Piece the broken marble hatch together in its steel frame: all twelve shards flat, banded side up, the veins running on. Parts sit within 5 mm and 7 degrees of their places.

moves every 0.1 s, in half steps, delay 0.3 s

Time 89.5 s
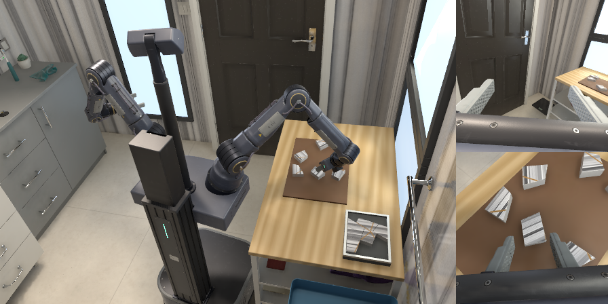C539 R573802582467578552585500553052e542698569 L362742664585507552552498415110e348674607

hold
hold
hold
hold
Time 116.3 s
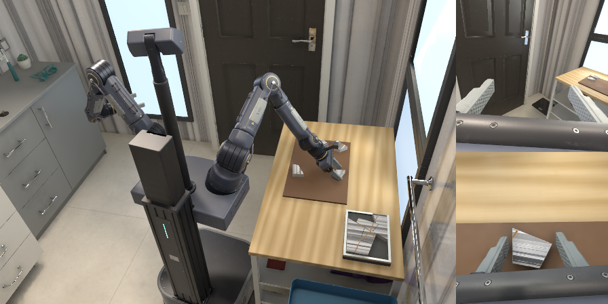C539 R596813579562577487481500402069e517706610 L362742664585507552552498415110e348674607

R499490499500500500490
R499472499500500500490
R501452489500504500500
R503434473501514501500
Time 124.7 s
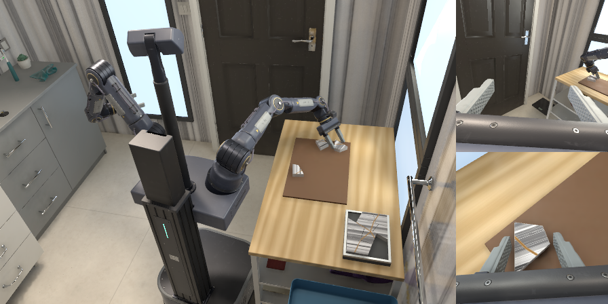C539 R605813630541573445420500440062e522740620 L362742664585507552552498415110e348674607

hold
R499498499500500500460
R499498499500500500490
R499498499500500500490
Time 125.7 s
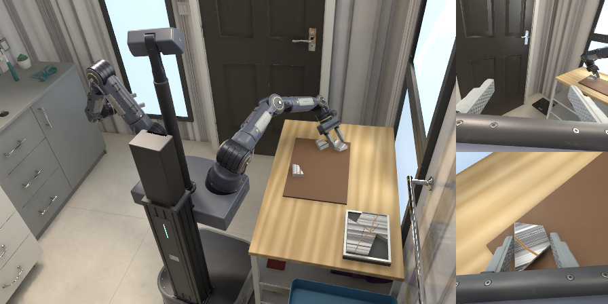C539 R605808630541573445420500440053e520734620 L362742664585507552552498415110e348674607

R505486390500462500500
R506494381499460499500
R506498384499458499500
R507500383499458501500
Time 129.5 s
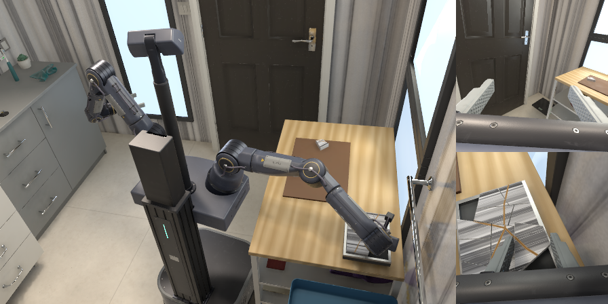C539 R612803479535573559586500448052e551741509 L362742664585507552552498415110e348674607

R497520503
R497516503
R497512503
R500512506
hold
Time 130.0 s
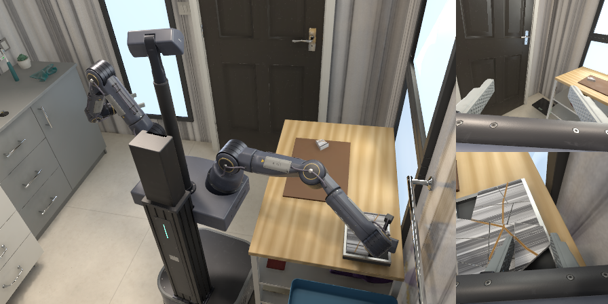C539 R612807479536572559586500448052e551743508 L362742664585507552552498415110e348674607

hold
hold
R500498500500500500510
R500498500500500500506
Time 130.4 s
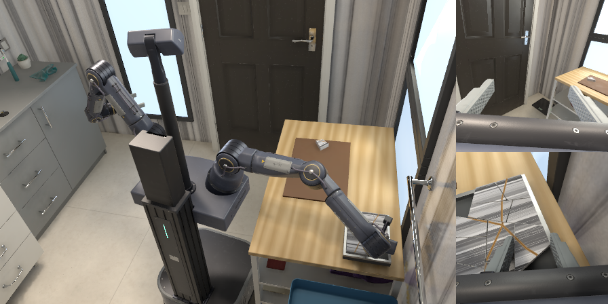C539 R612809480536572559586500448052e551744509 L362742664585507552552498415110e348674607

hold
hold
hold
hold
R499496501
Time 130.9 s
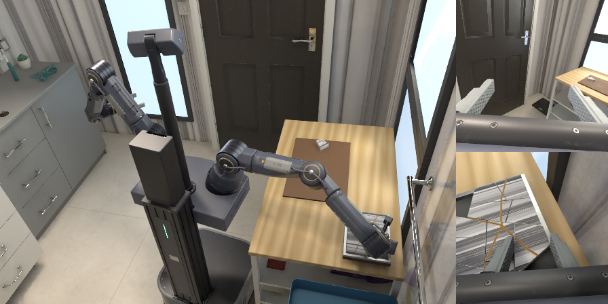C539 R612809480536572559586500448061e551744509 L362742664585507552552498415110e348674607

R497480506
R495462515500498500495
R491454546500492500500
R486462580500486500500
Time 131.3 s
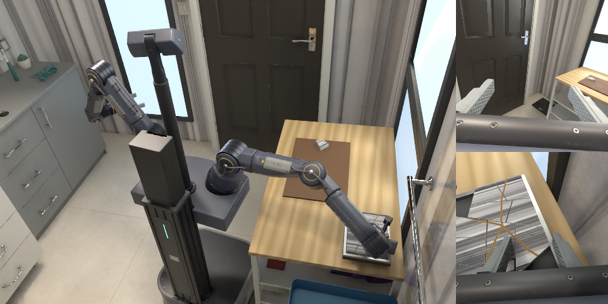C539 R612808480536572559586500448058e551743509 L362742664585507552552498415110e348674607

R484474607499482501500
R479486619499480501500e522450604
R477494621499480501500
R479498622499480501500
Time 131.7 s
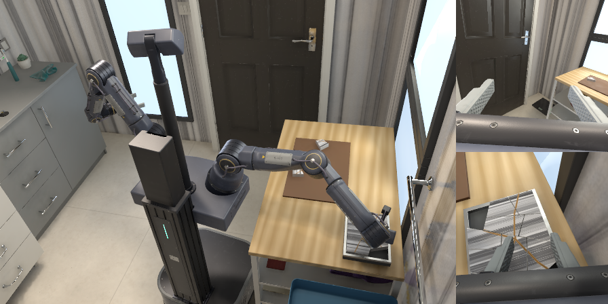C539 R610801491532572561589500454053e555731523 L362742664585507552552498415110e348674607

R480498621499480501500
R479498619499480501500
R479498619500480500500
R479500622500478500500
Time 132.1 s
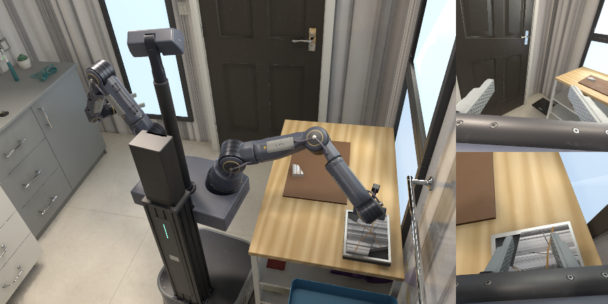C539 R606800516523573564594500466053e557722542 L362742664585507552552498415110e348674607

R479498619499480501500
R479498622499480501500e478472577
R477498621499480501500e477476573
R479500619500480500500e475480568
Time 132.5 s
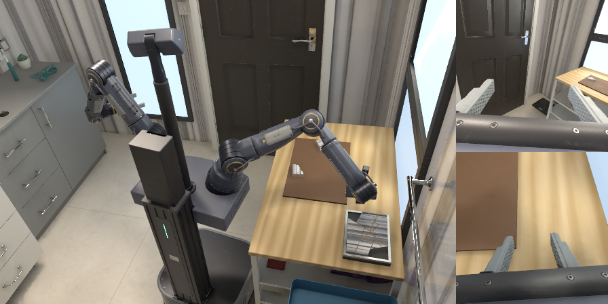C539 R602800541514574566598500480053e554715558 L362742664585507552552498415110e348674607

R479498619500480500500
R479498619500480500500
R479498619499480501500
R479498619499480501500
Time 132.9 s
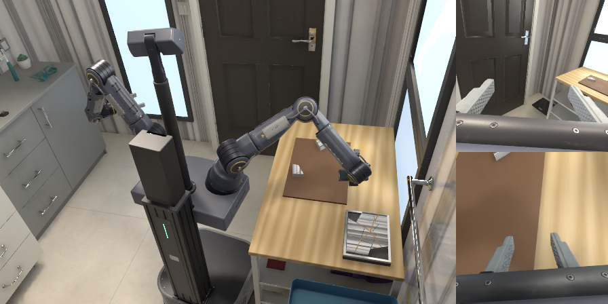C539 R598800569503575567600500496053e549710572 L362742664585507552552498415110e348674607

R479498616499480499500
R479498616499480499500e471500554
R479498616500480500500e471506554
R479498616500480500500
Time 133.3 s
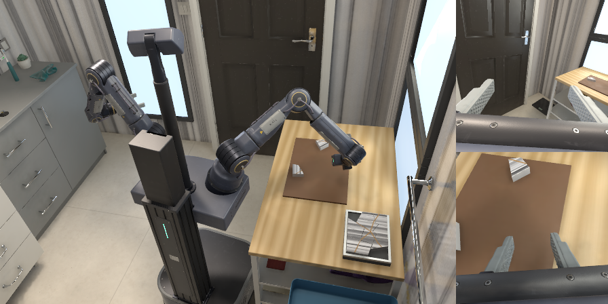C539 R594800590494575566600501508053e543707583 L362742664585507552552498415110e348674607

R480498618500480500500
R479502616499480499500
R481512610499482499500
R483522591500486500500
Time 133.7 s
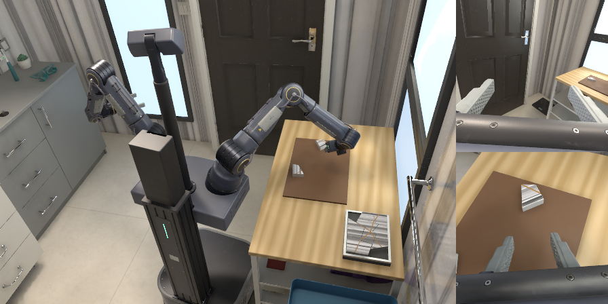C539 R590800614485576564597500522053e537709594 L362742664585507552552498415110e348674607

R487532563500490500500
R496534528501496499500
R500522508
hold
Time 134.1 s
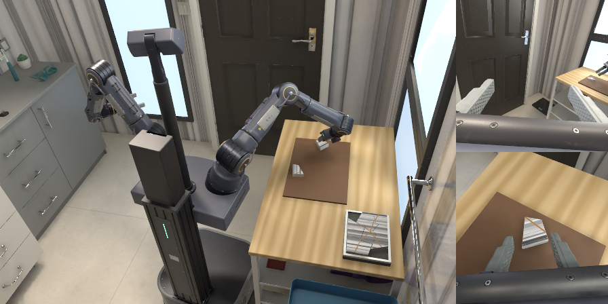C539 R586803636478576560594500534053e535715601 L362742664585507552552498415110e348674607

hold
hold
hold
hold
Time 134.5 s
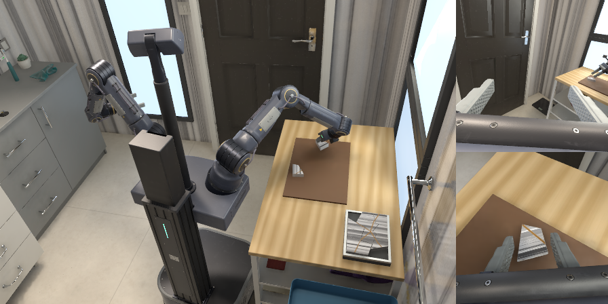C539 R586807638478576561594500535053e535717601 L362742664585507552552498415110e348674607

R499498496
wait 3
R494516511
R490532522
R491532519
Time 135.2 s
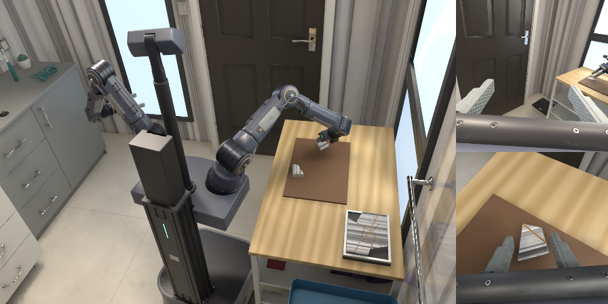C539 R586807638478576561594500535053e535717601 L362742664585507552552498415110e348674607

R497520508
R501508499
R500502497
hold
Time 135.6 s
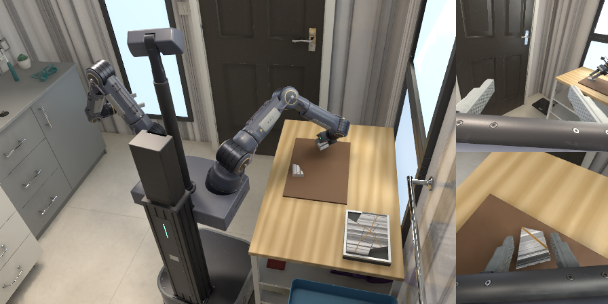C539 R585812641477576561594500535053e536720603 L362742664585507552552497415110e348674607

R499498499500500500460
R499498499500500500460
R500498497500498500460
hold
R499500499500500500460
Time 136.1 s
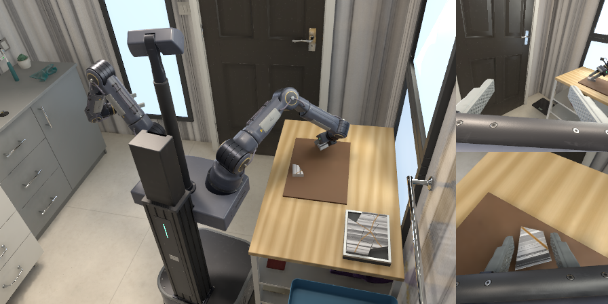C539 R585813641477576561594500535053e536721603 L362742664585507552552498415110e348674607

R500500500500502500490
R500496500500500500490
R500482500500500500490
R500462497
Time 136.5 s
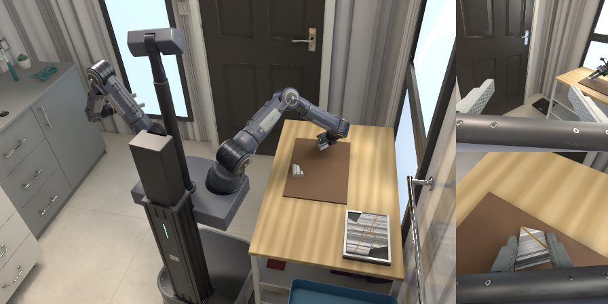C539 R585813641477576561594500535043e536721603 L362742664585507552552498415110e348674607

R499440487500510500500e479456498
R501430477500520500500e473444494
R503444465501530501500
R505468458501536501500
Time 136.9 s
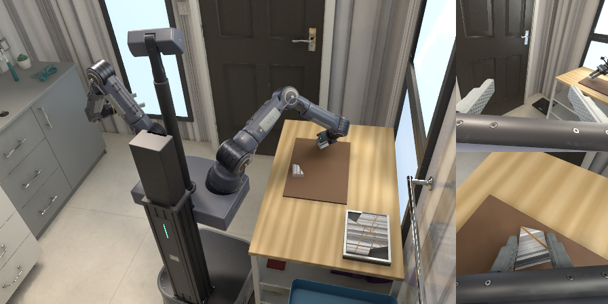C539 R585809641478576561594500535043e534716603 L362742664585507552552498415110e348674607

R506490454500540500500
R506494454500542500500
R505498452500542500500
R505498452500542500500
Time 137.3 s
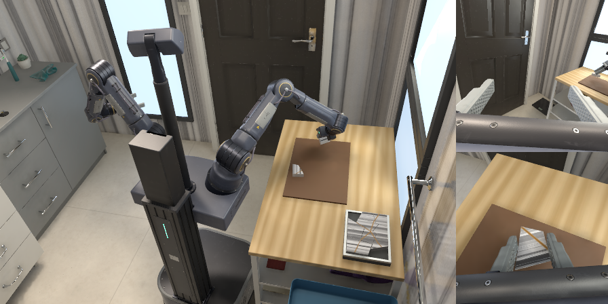C539 R586799633494576565600500510043e529705600 L362742664585507552552498415110e348674607

R505500452500542500500
R505498452500542500500
R506498454500542500500e482480498
R505498452500542500500
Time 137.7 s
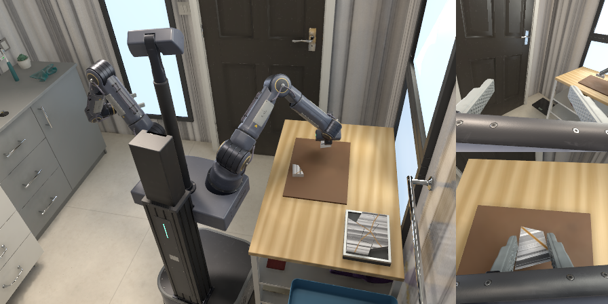C539 R587799624511576564599500483043e526699597 L362742664585507552552498415110e348674607

R505500452500540500500
R507498451500542500500
R507498451500542500500
R505498452500542500500
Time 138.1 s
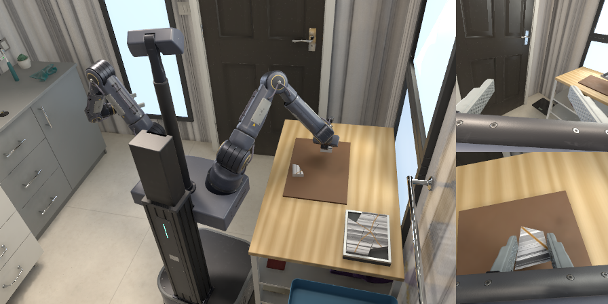C539 R588799615529576558589500455043e522695596 L362742664585507552552498415110e348674607

R505498452500540500500
R505498452500542500500
R504498451500542500500
R504500451500542500500e481500517
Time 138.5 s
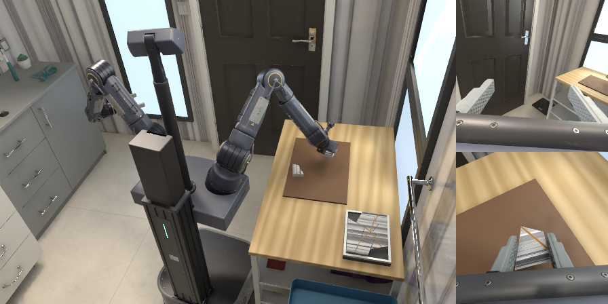C539 R589799605545576547572500431043e519692596 L362742664585507552552498415110e348674607

R504498451500540500500e482504519
R505498452500540500500e482504516
R505498449500542500500
R504500451500542500500
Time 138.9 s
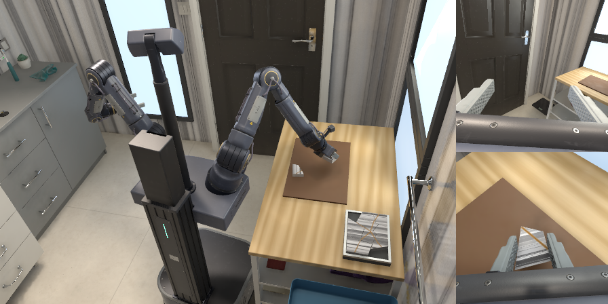C539 R590799596556576532549500413043e516692599 L362742664585507552552498415110e348674607

R504498451500542500500
R504498451500542500500
R502498449500542500500
R501500450500542500500
